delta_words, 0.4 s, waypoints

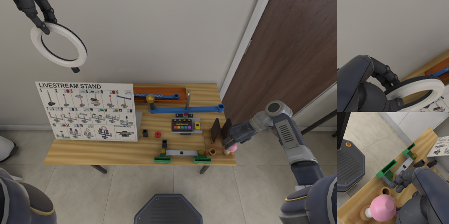R 312 673 281, 0 100 0, -97 0 -26, 70, tips 15 4 125, 24 89 126, 6 89 125, -10 40 66, -21 39 59. L -363 225 470, 0 100 0, 1 0 -100, 16, tips 15 -30 125, 24 -61 126, 5 -62 125, -10 -43 56, -22 -42 51. Base. Head 0 55. Camera 803, 0 82 57, 100 0 0

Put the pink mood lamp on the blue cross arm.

R down 6 ccw 1 close 8t500504500i500496500m500495500r500500500l500500500 L right 0 tipaway 0 close 15t504472489i496520491m500510495r500501500l501500500 B500500500
